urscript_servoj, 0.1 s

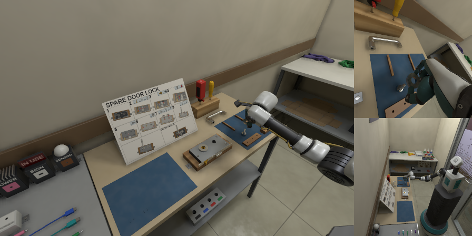R joints 22 34 85 2 -85 55, 492 -536 874, 0 0 -100, 49 -87 0, 23, tips 17 21 106, 17 72 107, 7 45 63, -10 43 55, -22 42 50. Torso joints 338. Base. Camera 320 224 1452, 52 -60 -61, -77 -64 -3
servoj([0.3842, 0.5941, 1.4879, 0.0370, -1.4773, 0.9579])
rq_move(195)
set_thumb([0.017, 0.021, 0.106])
set_index([0.017, 0.072, 0.107])
set_middle([0.007, 0.045, 0.063])
set_ring([-0.010, 0.043, 0.055])
set_little([-0.022, 0.042, 0.050])
set_torso([0.338])
set_base([0.000, 0.000, 0.0000])

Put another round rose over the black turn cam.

servoj([0.3912, 0.5217, 1.5469, 0.0377, -1.4599, 0.8117])
rq_move(235)
set_thumb([0.016, 0.026, 0.105])
set_index([0.018, 0.066, 0.106])
set_middle([0.007, 0.044, 0.063])
set_ring([-0.010, 0.043, 0.056])
set_little([-0.021, 0.041, 0.051])
set_base([0.000, 0.000, -0.0001])
